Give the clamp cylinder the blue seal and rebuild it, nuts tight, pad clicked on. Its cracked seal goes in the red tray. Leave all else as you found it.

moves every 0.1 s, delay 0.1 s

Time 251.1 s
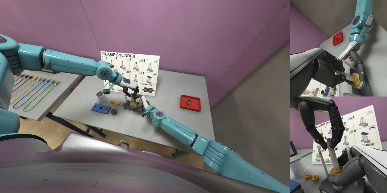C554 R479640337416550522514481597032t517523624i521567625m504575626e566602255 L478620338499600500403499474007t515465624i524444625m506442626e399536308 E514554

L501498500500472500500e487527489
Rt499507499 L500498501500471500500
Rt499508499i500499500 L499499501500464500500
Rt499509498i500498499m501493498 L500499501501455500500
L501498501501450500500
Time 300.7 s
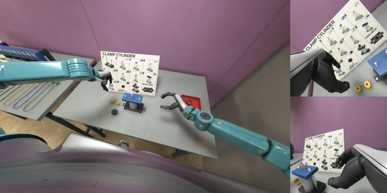C554 R525620326416550522514481597045t515517625i521577625m504577625e613581245 L442610347500600500487500401028t515484624i516425626m506457574e378542287 E514554

L488549503500497500500t500496499i500506499m500500499
L496552501500498500500t500499500i499500500m501500500
L500552500501498500500t500499500m500500501
L501546500501498500500m500500501
L500536499
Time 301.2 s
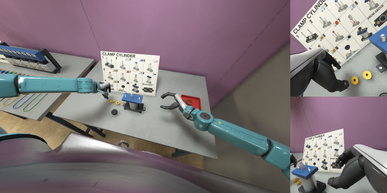C554 R525620326416550522514481597045t515517625i521577625m504577625e613581245 L436635349500600500492500400024t515481624i515426625m507457574e381549290 E514554

L500523500500499500500
L500510500
L500502500
hold
hold
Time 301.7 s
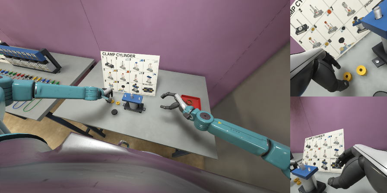C554 R525620326416550522514481597045t515517625i521577625m504577625e613581245 L436646349500600500494500400024t515481624i515426625m506457575e384555292 E514554

L500509500
L501519500
L501521500
L500516500e507506505
L500509500
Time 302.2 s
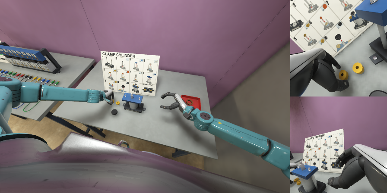C554 R525620326416550522514481597045t515517625i521577625m504577625e613581245 L436653349500600500494500400024t515481624i515426625m506457575e386558293 E514554

hold
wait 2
Lt500495500i500506500
Lt500489500i500512500
Lt500489500i501512500
Lt500496499i501505499m500500499
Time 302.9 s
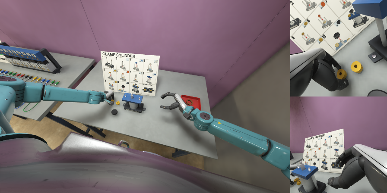C554 R525620326416550522514481597045t515517625i521577625m504577625e613582245 L436654349500600500494500400017t515476624i515431626m506457575e388559294 E514554

Lt501491498i502509497m500500497
Lt501486496i502514495
L500494500t502485496i502514496m500500497
L500484500500499500500t501485496m500500497
L500470500500498500500i502514496m500500497
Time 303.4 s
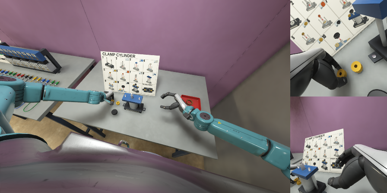C554 R525620326416550522514481597045t515517625i521577625m504577625e613582245 L436654349500600500494500400010t515472624i516436625m506457572e387558294 E514554

L499458500500497500500m500500497
L500451500500496500500m500500497
L500448500500495500500
L501447500500495500500t502485496m500500497
L504447499500495500500
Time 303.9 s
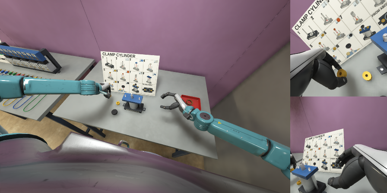C554 R525620326416550522514481597045t515517625i521577625m504577625e613582245 L436632349500600500500500400010t515471624i516436625m507456567e381549290 E514554

L512451497499495500500m500500497e499486501
L524458494499495500500e507489512
L536469491500495500500e517495523
L545482489500496501500m500499499e526501532
L550492487499496501500e535503538
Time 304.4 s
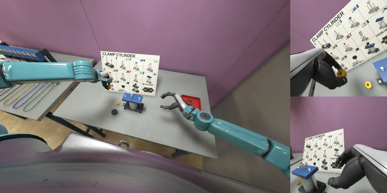C554 R525620326416550522514481597045t515517625i521577625m504577625e613581245 L445608346501600500509500400010t515471624i516436625m507456564e382542292 E514554

L552497487500497500500e542505538
L552500487500497500500
L552500486500497500500
L551501486500497500500
L551502486500497500500e554509523
